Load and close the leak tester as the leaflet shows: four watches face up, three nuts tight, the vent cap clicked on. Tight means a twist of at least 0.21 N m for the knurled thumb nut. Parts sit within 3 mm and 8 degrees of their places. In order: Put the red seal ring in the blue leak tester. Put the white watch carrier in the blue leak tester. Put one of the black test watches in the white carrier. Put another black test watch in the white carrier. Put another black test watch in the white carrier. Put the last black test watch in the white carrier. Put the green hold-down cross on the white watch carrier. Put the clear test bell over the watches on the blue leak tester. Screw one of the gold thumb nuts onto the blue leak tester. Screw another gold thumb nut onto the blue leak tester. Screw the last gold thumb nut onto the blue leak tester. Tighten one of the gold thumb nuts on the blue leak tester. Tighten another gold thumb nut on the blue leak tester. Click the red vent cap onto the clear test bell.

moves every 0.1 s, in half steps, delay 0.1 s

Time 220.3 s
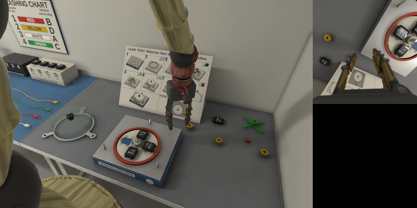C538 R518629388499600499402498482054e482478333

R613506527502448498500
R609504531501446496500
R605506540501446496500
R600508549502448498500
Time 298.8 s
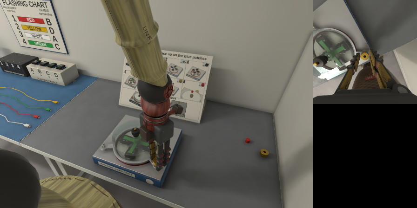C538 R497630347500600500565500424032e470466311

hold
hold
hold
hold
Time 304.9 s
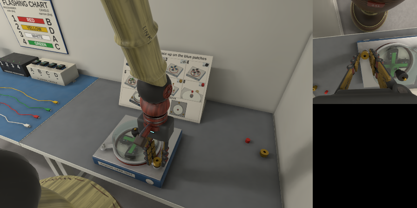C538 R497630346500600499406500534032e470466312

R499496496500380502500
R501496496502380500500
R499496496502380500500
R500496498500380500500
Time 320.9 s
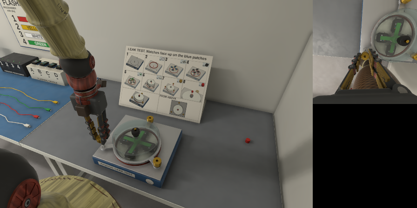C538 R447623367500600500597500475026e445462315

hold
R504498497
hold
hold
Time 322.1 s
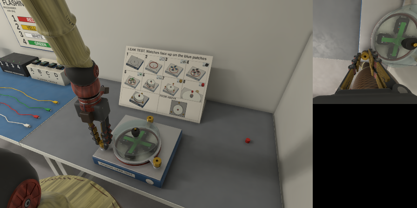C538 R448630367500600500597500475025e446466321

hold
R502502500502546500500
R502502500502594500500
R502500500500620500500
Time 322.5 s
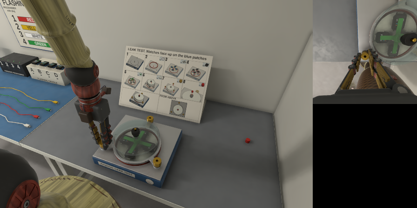C538 R448630367500600500590500457025e446466321

R502500500500620500500
R502500500500620500500
R502500498502622500500
R502500500500622500500
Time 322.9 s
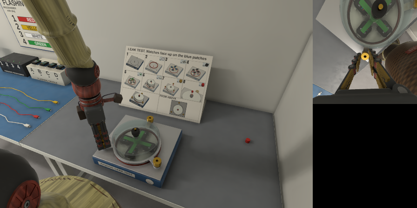C538 R448630367500600500529500404025e446466321

R502500500500622500500
R502500500500620500500
R502500500500620500500
R502500500500622500500
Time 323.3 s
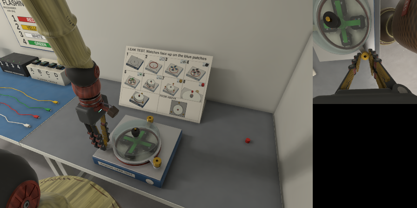C538 R448630366500600500449500414025e446466321

R502500498500622500500
R502500500500622500500
R502500500500622500500
R502500498500622500500
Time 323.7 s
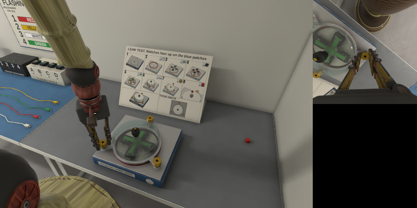C538 R448630366500600499402499481025e446466322

R502500498502620500500
R502500500502620500500
R502500500500622498500
R500500500500622500500
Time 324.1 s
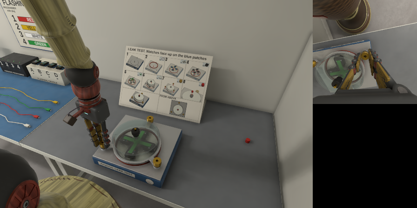C538 R448630366499600500414500551025e446466321

R500498500500622500500
R500498500502620500500
R500498500502620498500
R500498500502622498500
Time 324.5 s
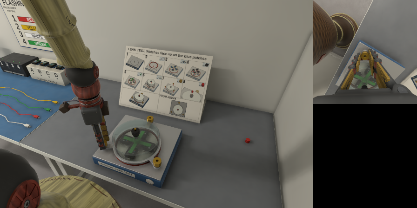C538 R447630366499600500491500600025e446466322

R500498500500622500500
R502498500502622500500
R502500500502620500500
R502500500500620500500
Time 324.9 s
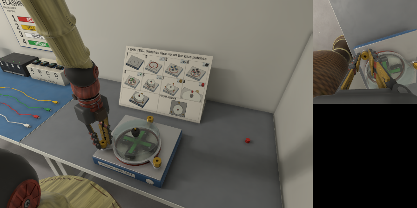C538 R447630367500600500568500573025e446466322

R502500500500614500514
R502500500500576500507
hold
hold
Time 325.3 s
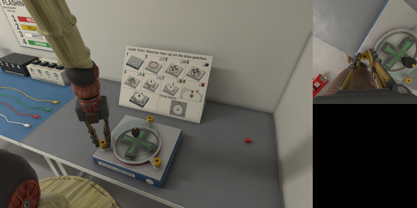C538 R448630367500600500598500518025e446466322

hold
hold
R501494496502494500500
R501494496502454500500
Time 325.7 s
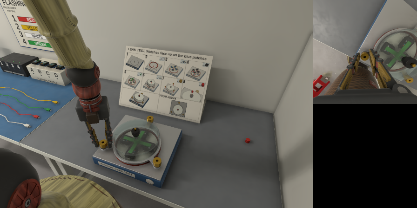C538 R448630367500600500598500518032e446466322

R501496496500410500500
R502496498500386500500
R502496498500380500500
R504496497500380500500
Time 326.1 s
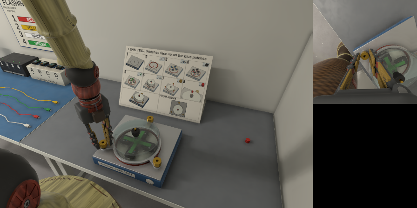C538 R448630367499600500571500571032e446466322

R503498495500380500500
R501498496500380500500
R499498496500380500500
R500496498500380500500
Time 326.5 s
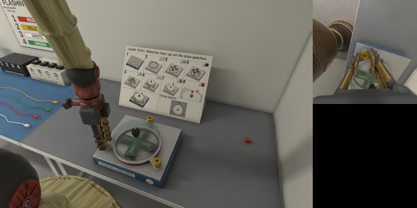C538 R448630366500600500494500600032e446466322

R502496498500380500500
R502496498500380500500
R501496496500380500500
R500496498500380502500
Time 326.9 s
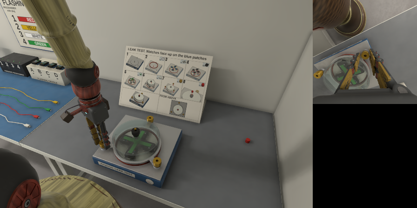C538 R448630366500600499422500563032e446466322

R500498498500380502500
R500498500500382500500
R502496498500380500500
R500496498500380500500
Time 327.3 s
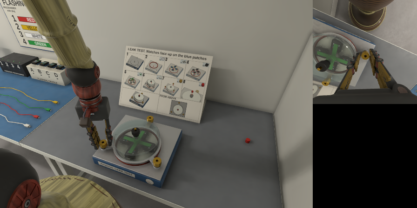C538 R448630366500600499401500485032e446466322

R500496500502380500500
R500498498500380500500
R499496496500380500500
R499496496500380500500
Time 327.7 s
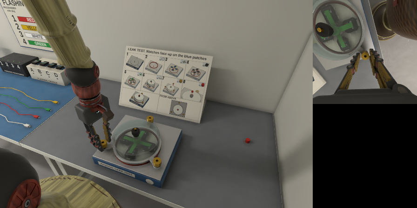C538 R448630366500600499437500422032e446466322

R499498496502380500500
R500498498500380500500
R500496498500380500500
R500496500500380500500
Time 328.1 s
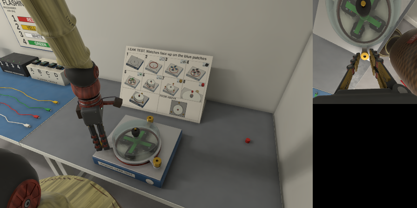C538 R448630366501600500516500401032e446466322

R500496498500382502500
R499496496500382500500
R499496496500388500500
R502498498500426500500
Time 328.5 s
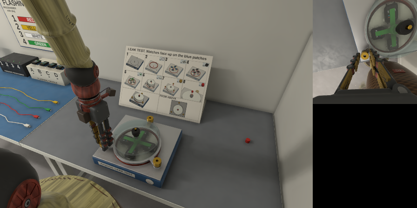C538 R448630366501600500589499454032e446466322

R502498498500470502500
hold
R500498500502500500468
hold
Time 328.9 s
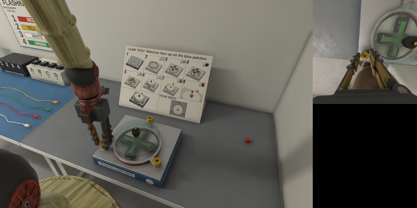C538 R448630366500600500597500475032e446466321

R502498498500500500500
hold
hold
R500496498
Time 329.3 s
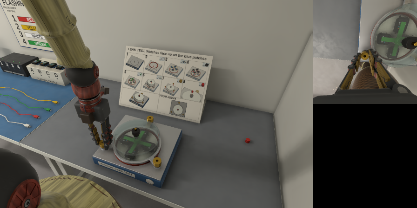C538 R448630367500600500597500475027e446466322

hold
hold
hold
hold
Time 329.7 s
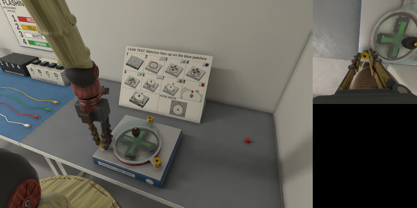C538 R448630367500600500597500475026e446466322

hold
hold
R501494496
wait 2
R501494496500546500500
R501494496500594500500
R501494496500620500500
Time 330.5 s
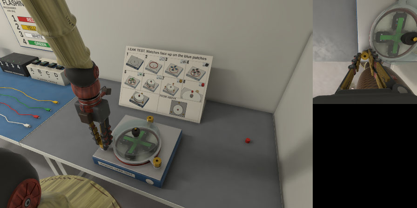C538 R448630367500600500590500457026e446466321

R501494496500620500500
R501494496500620500500
R501494496500622500500
R502494498500622500500
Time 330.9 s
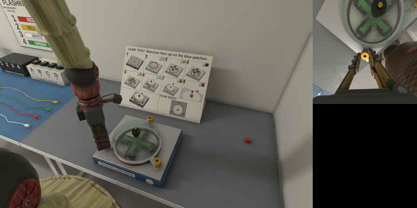C538 R448630366500600500529500404026e446466321

R502494498500622500500
R502494498500620500500
R502494498500622500500
R502494498500622500500
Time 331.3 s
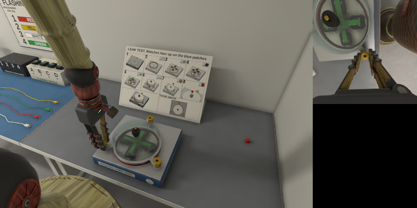C538 R448630366500600500458500409026e446466321

R502494500500622500500
R502494500500620500500
R502494500500620500500
R502494500500622500500
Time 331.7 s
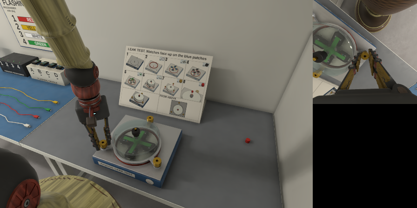C538 R448630366500600499402500481026e446466322

R502494500500622500500
R502494498500622500500
R502494498500622500500
R502492498500622500500
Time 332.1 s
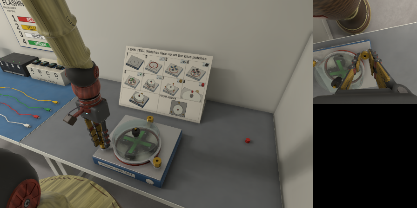C538 R448630366499600499420500560025e446466322

R502492498500620500500
R502492498500620500500
R500492498502620500500
R500492498502620498500
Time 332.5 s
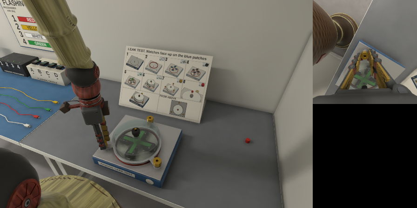C538 R448630366499600500491500600025e446466322

R500494498500620498500
R500494498500620500500
R500494498502620500500
R500494498500620500500
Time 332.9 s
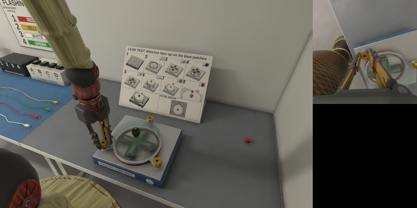C538 R448630366500600500568500573025e446466322

R500494498500614500515
R500494498500574500507
R502494500500530500500
hold
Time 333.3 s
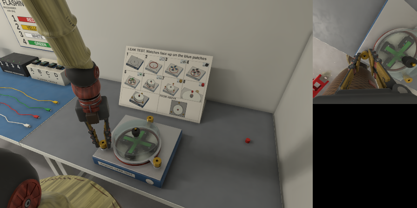C538 R448630366500600500598500520026e446466322

R501498496500492500500
R499500496500454500500
R499498496500410500500
R501498496500386500500
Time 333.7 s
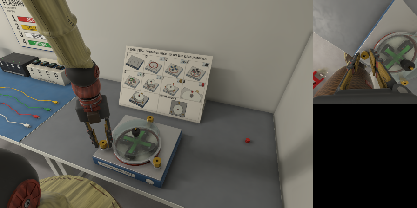C538 R448630367500600500593500537032e446466322

R501498496502380500500
R501498496502380500500
R502496498500380500500
R502494498500380500500
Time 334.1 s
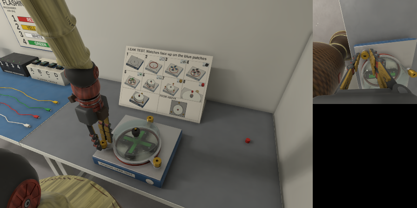C538 R448630366500600501536500593032e446466321

R502496498500380500500
R502496498500380500500
R502498498500380500500
R502496498500380500500
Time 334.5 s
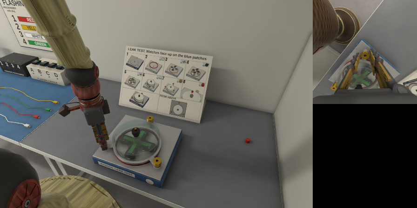C538 R448630366500600500454500589032e446466321

R502498498500380500500
R502496498500380500500
R500498498500382500500
R500498498500382500500
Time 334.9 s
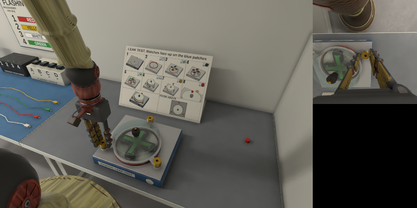C538 R448630366500600500403500525032e446466321

R500498498500380500500
R500496498500380500500
R500496498500380500500
R500496498500380500500
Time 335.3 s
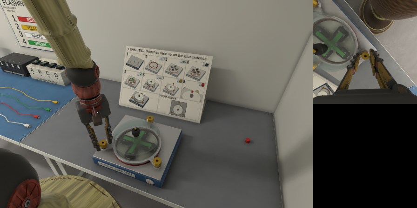C538 R448630366500600499416500446032e446466322

R499496496500380500500
R499496496500380500500
R499498496500380500500
R500498498500380500500
